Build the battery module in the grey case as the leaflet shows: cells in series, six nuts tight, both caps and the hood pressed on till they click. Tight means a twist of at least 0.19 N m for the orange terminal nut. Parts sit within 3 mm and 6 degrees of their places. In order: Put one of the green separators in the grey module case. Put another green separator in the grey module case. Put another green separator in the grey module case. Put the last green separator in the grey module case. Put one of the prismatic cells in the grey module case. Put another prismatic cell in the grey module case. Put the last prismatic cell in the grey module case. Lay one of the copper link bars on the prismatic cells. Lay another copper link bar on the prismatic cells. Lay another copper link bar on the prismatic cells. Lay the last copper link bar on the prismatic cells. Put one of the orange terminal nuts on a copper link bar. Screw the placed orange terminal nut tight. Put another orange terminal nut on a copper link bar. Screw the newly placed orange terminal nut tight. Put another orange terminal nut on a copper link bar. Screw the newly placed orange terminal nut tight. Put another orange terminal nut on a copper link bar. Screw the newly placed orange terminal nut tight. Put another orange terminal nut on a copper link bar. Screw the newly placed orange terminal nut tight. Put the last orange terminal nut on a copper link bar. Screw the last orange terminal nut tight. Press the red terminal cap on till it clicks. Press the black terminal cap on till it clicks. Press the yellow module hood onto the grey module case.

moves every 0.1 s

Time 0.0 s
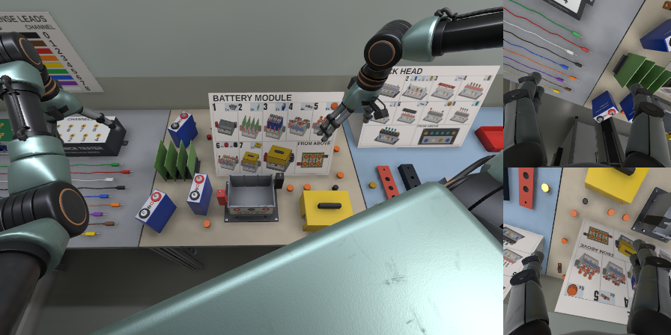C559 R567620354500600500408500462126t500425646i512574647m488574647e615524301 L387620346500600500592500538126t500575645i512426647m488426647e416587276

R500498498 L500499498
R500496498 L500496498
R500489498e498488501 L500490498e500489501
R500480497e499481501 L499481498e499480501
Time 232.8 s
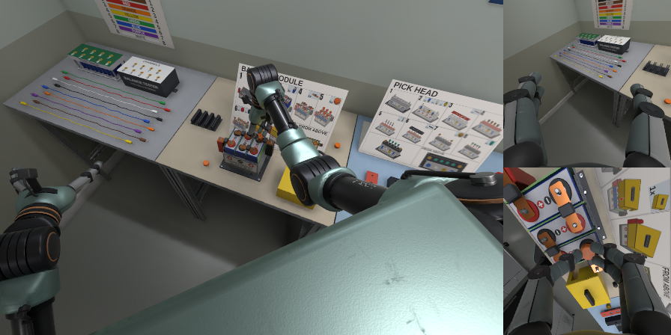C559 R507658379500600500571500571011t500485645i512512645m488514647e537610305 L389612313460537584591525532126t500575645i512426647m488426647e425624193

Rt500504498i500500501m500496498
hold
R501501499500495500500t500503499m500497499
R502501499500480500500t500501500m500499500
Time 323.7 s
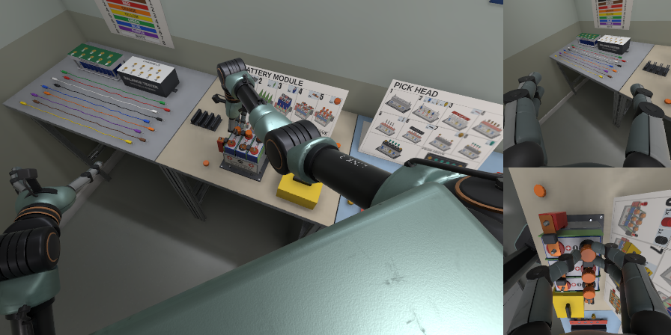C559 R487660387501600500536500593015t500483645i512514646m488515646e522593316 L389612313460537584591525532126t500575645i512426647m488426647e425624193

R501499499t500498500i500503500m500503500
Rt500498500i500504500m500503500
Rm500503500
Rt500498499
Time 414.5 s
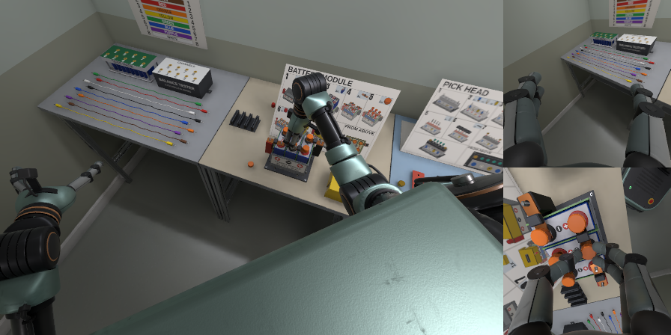C559 R538658369500600500430500429014t500484645i512516646m488515646e565617296 L388612313460537584591525532126t500575645i512426647m488426647e425624193

R501500499500557500500
R501500499500557500500
R500500498500557500500
R500500498500557500500
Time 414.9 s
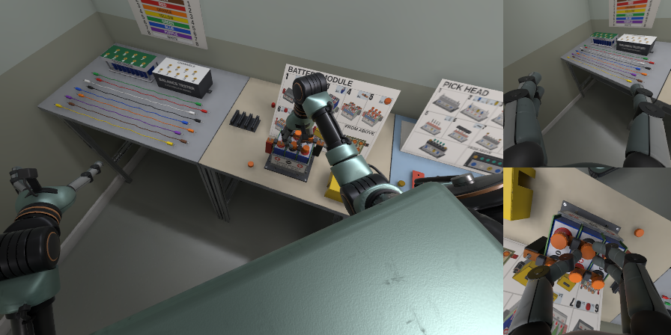C559 R539658369500600500400500503015t500484645i512516647m488515647e566617296 L388612313460537584591525532126t500575645i512426647m488426647e425624194

R500500499500557500500
R500500499500556500500
R500500499500558500500
R500500499500557500500
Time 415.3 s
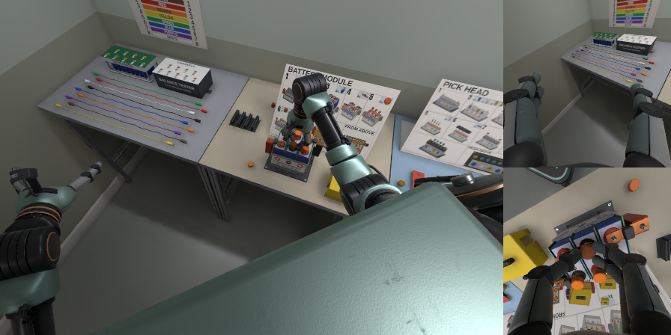C559 R539658369500600500434500575015t500484645i512515647m488515647e566617296 L388612313460537584591525532126t500575645i512426647m488426647e425624194

R499500499500556500500
R499500499500556500500
R500500499501557500500
R499500499501558500500
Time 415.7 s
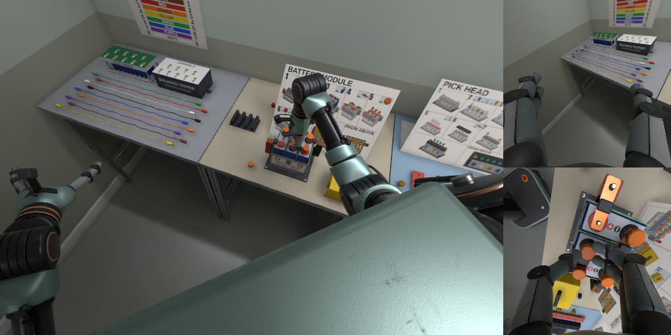C559 R538658369500600500509500600015t500483645i512515647m488515647e565617296 L388612313460537584591525532126t500575645i512426647m488426647e424624193

R499500500500557500500
R500500500500552500500
R500500500500532500500
Ri500497499m500496498
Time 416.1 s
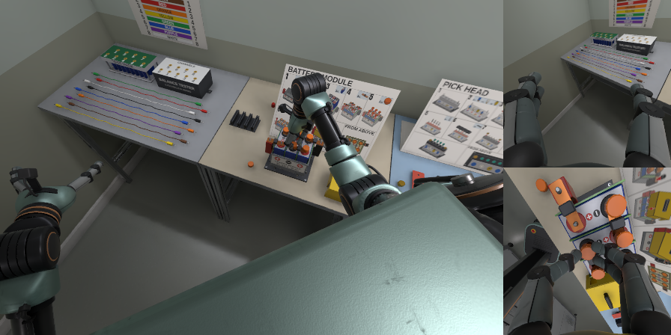C559 R538658369500600500569500572014t500484645i512514646m488515647e565617296 L388612314460537584591525532126t500575645i512426647m488426647e425624194

R501500499500502500500
R501500499
hold
R501500499500496500500t500504499i500499500m500497499
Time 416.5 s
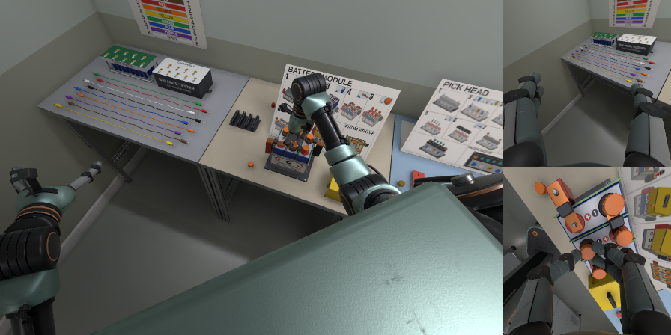C559 R538658369500600500571500570014t500484645i512514646m488515646e565617296 L388612313460537584591525532126t500575645i512426647m488426647e425624193

R501500499500481500500t500501500m500499500
R501499499500467500500t500499500i500501500m500501500
R501497499500460500500t500498500i500502500m500503500
R501496499500458500500t500497500i500503500m500504500
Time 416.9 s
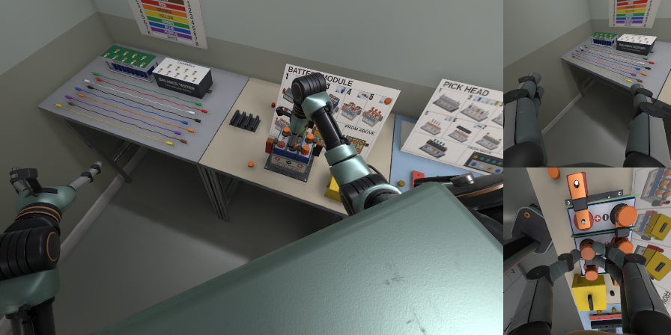C559 R538658369500600500539500592017t500482646i512515647m488516646e565617296 L388612313460537584591525532126t500575645i512426647m488426647e425624193

R501499499501458500500t500496500i500504500m500505500
R501502499501458500500i500504500m500503500
R501504499500459500500
R501504499500463500500t500506500i500495500m500495500
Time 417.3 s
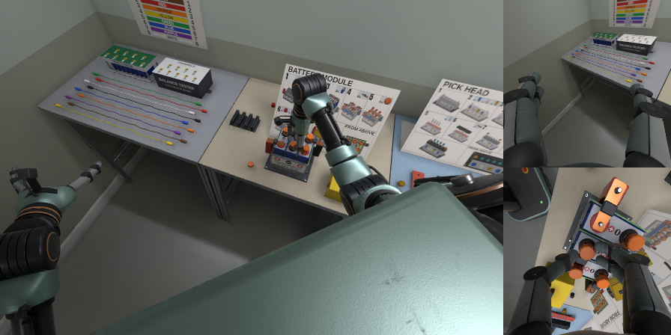C559 R538659369500600500481500598025t500478646i512519647m488520646e565617296 L388612313460537584591525532126t500575645i512426647m488426647e425624193

R501502499500476500500t500506500i500495500m500495500
Rt500506500i500495500
R500499499t500500499i500499500m500495500
Rt500499499m500495500
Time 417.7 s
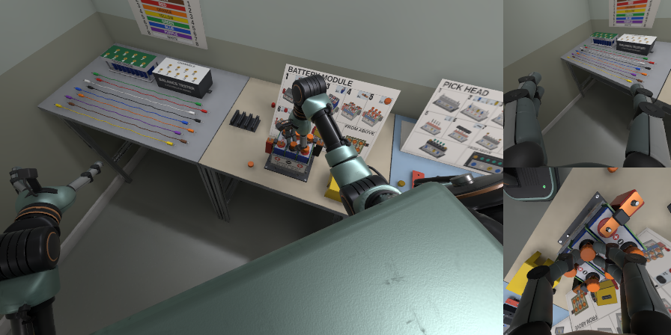C559 R538659369500600500460500592018t500481646i512516647m488516647e565617296 L388612313460537584591525532126t500575645i512426647m488426647e425624193

Rt500510496i500492497m500494498
Rt500523490i500484493m500487494
Rt500527487i500481492m500484492
Rt500525488
Rt500525487i500481492m500483492
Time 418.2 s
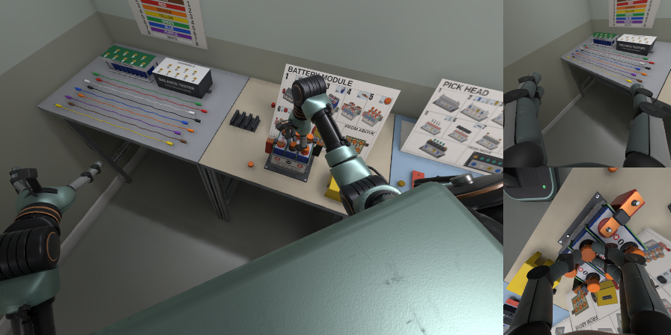C559 R538659369500600500461500592012t500485645i512514646m488514646e565617296 L388612313460537584591525532126t500575645i512426647m488426647e424624193

Rt500525488
hold
Rt500528486i500479491m500481491
Rt500531483i500476489m500478489
Rt500532482i500475488m500477489
R500499500
hold
R500499500500504500500
R500499500500521500500
R500499500500537500500
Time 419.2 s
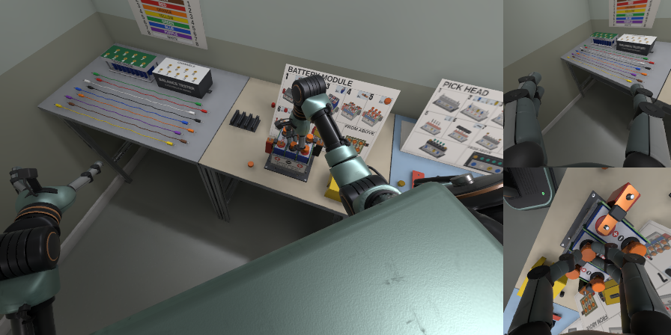C559 R538659369500600500479500598012t500485645i512514646m488514646e565617296 L388612314460537584591525532126t500575645i512426647m488426647e425624194

R500499500500543500500
R500499500501541500500
R500499500501532500500
R500499500500521500500
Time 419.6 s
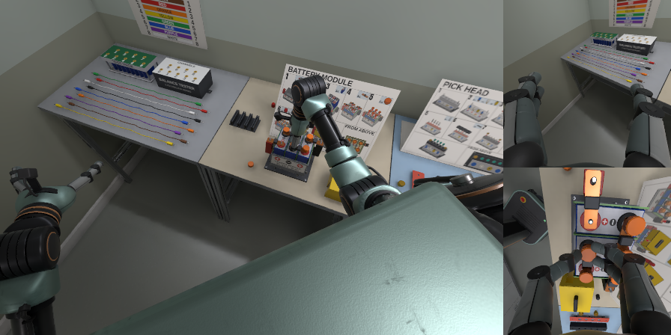C559 R538659369500600500529500596012t500484645i512514646m488514646e565617296 L388612314460537584591525532126t500575645i512426647m488426647e425624194

R500499500500512500500
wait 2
Rt500530483i500477489
Rt500515494i500489496m500489496
Rt500499500i500500501m500500501
R501499499t500498500i500502500m500501500
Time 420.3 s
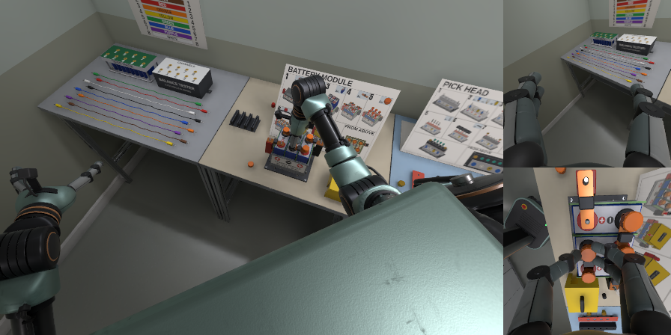C559 R538659369500600500535500594014t500483645i512514647m488515647e565617296 L388612314460537584591525532126t500575645i512426647m488426647e424624194

Rt500498500i500503500m500502500
Rt500498499i500504499m500503499
Rt500496500i500506500m500505500
Rt500496500m500505500
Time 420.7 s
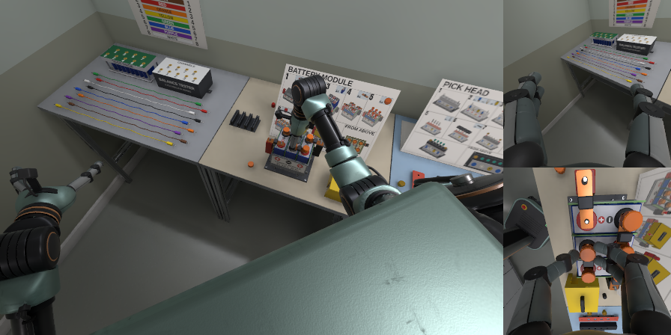C559 R538659369500600500535500594022t500480645i512518646m488518646e565617295 L388612313460537584591525532126t500575645i512426647m488426647e425624193

Rt500498500
Ri500501500
hold
R500495499
R500488499t500499500i500501500m500501500
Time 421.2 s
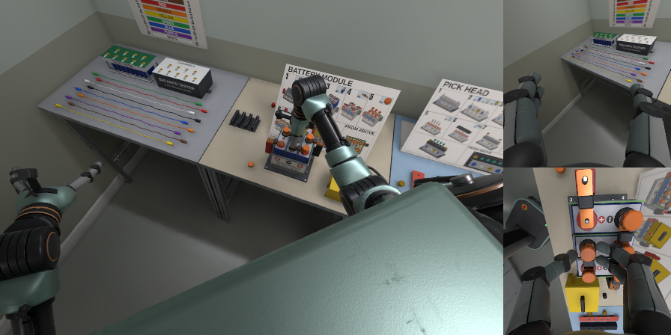C559 R538659368500600500535500594027t500478645i512521647m488521646e565617295 L388612313460537584591525532126t500575645i512426647m488426647e425624193

R499480499502499500500t500498500i500502500m500502500
R498473499504498501500
R486475498506491501500
R469483498507480500500
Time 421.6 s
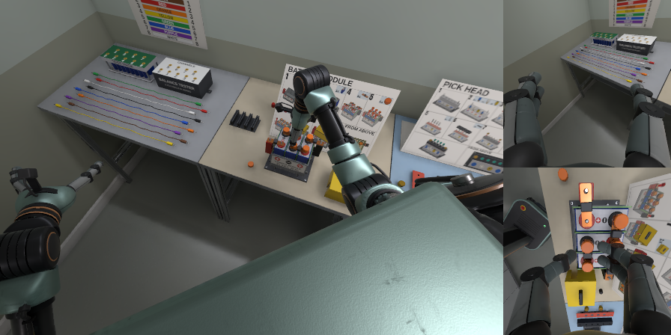C559 R536650369499600505530495595030t500476645i512523647m488523647e565617296 L388612313460537584591525532126t500575645i512426647m488426647e424624193

R452493499504471500500
R444501500500466498500
R444513501496465497500
R448526500494466497500
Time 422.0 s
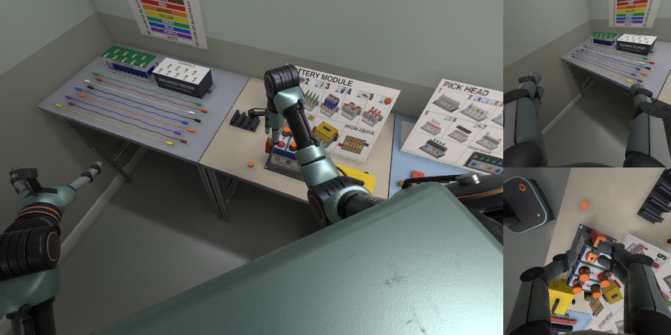C559 R515650369498600505485494599031t500476645i512523647m488523647e544618296 L388612313460537584591525532126t500575645i512426647m488426647e425624194

R459539500494469497500
R472548499498474498500
R483551499500480500500
R491549498501484501500
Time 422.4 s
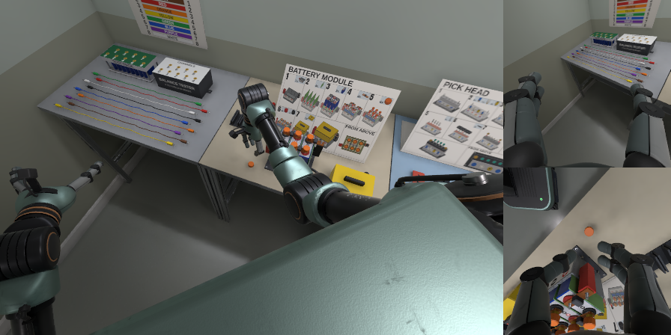C559 R501669369501600499449501586031t500476645i512523647m488523647e533615296 L389612313460537584591525532126t500575645i512426647m488426647e425624193

R497540499501489501500
R500530499501492501500
R501516500
R501506500500498500500
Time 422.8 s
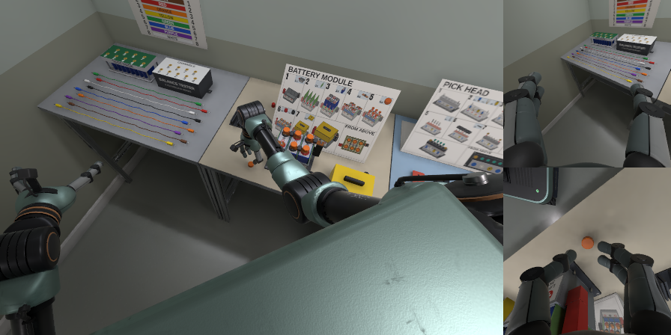C559 R500683369500600500438500579031t500476645i512523647m488523647e532615297 L389612313460537584591525532126t500575645i512426647m488426647e425624193

R501500499
hold
hold
hold
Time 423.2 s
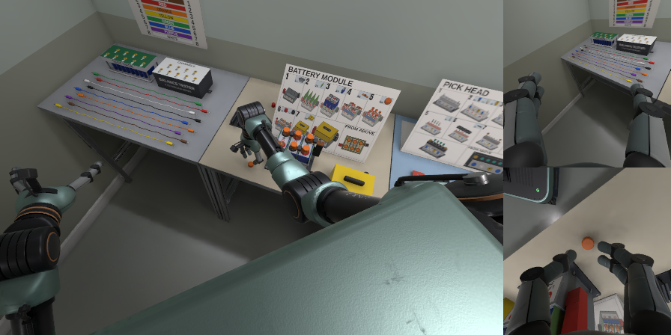C559 R500683369500600500438500578031t500476645i512523647m488523647e532615297 L389612313460537584591525532126t500575645i512426647m488426647e425624193

R501503499
R501508499
R501512498
R501515498
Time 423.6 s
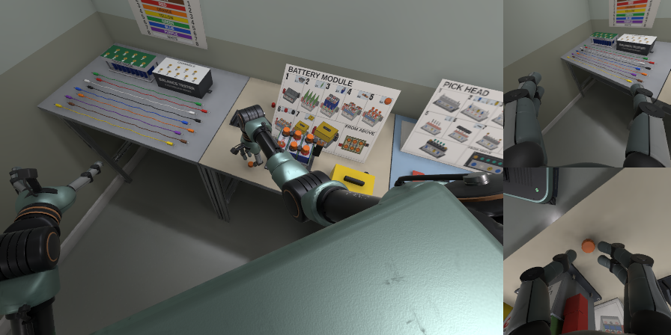C559 R500687369500600500438500578031t500476645i512523647m488523647e532614297 L389612313460537584591525532126t500575645i512426647m488426647e425624193

R501515498
R500513499t500503500i500496500m500496500
R500509499t500504500i500495500m500495500
R500506500i500495500
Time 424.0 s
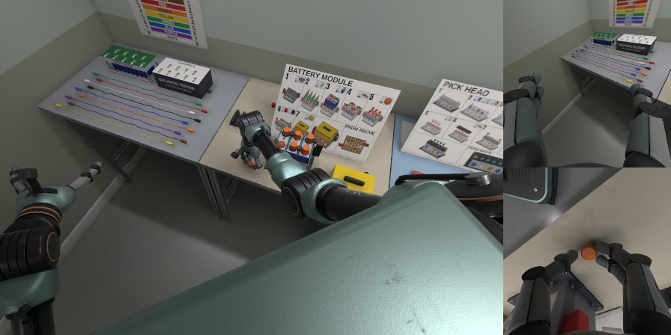C559 R500692369500600500438501578025t500478645i512520647m488520647e532613298 L389612313460537584591525532126t500575645i512426647m488426647e425624193

Rt500504500i500495500m500495500
R501500499t500504500i500495500m500495500
Rt500504500i500495500m500495500
Rt500499500i500495500m500495500
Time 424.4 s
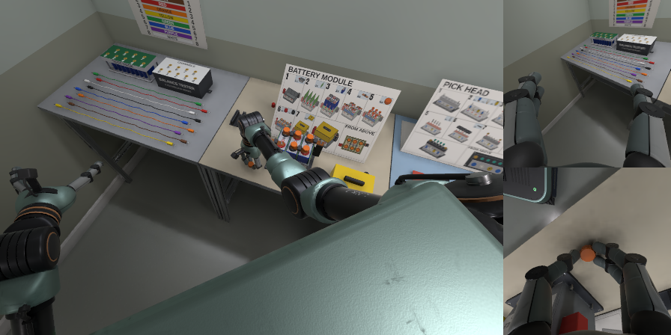C559 R500693369500600500438500578018t500481645i512516647m488516647e531613299 L389612313460537584591525532126t500575645i512426647m488426647e425624193

Rt500502499i500498499m500498499
Rt500507498i500496498m500496498
Rt500512496i500494497m500494497
hold
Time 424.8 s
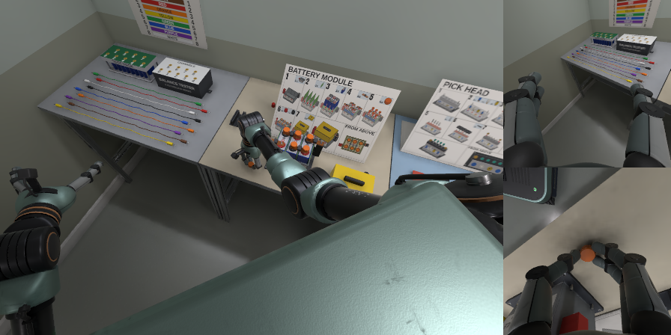C559 R500693369500600500438500578015t500483645i512515646m488515646e532613299 L389612313460537584591525532126t500575645i512426647m488426647e425624193

Rt500511496i500492497m500492497
hold
R501498499
R501492499
R501484499501498500500
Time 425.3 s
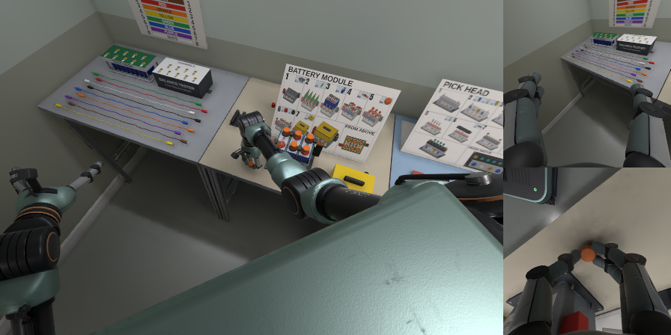C559 R500692369500600500438500578015t500483645i512515646m488515646e532614298 L389612313460537584591525532126t500575645i512426647m488426647e425624193

R501472500501488501500
R502462499500477500500
R505451500500464500500
R508445501500455500500
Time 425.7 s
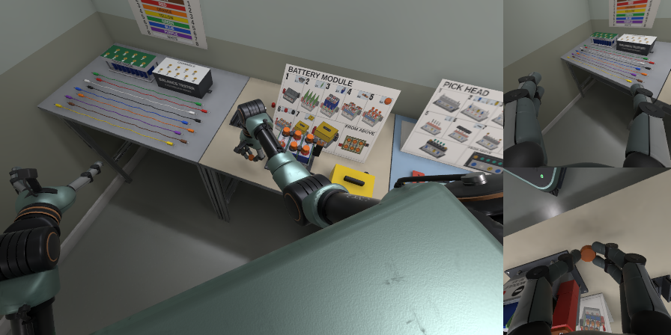C559 R500677369500600501417499555015t500483645i512515646m488515646e533616295 L389612313460537584591525532126t500575645i512426647m488426647e425624193

R513447502499449500500
R517453502499446500500
R521463503500445500500
R524474504500445499500
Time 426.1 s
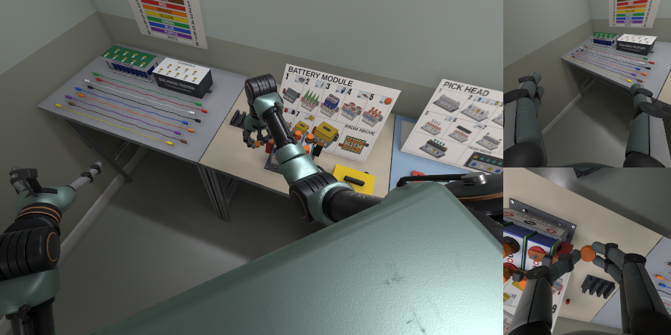C559 R507658370499600500401499484015t500483645i512515646m488515646e537616297 L389612313460537584591525532126t500575645i512426647m488426647e425624193

R526483504500445499500
R527490504499445500500
R528495504499445500500
R528497505500445500500
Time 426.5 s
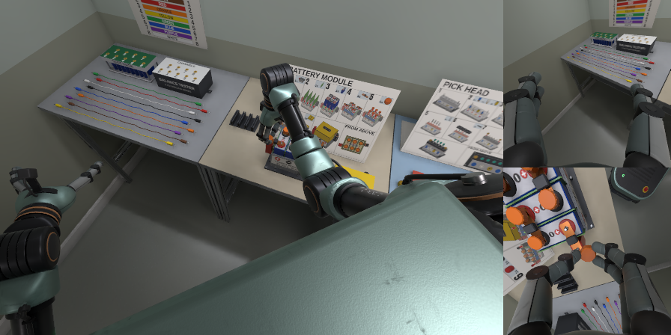C559 R518653372500600500442500419015t500483645i512515646m488515646e546615300 L389612313460537584591525532126t500575645i512426647m488426647e425624193

R526499504500450500500
R522501503500457500500
R516504501500467500500
R510506500500477500500
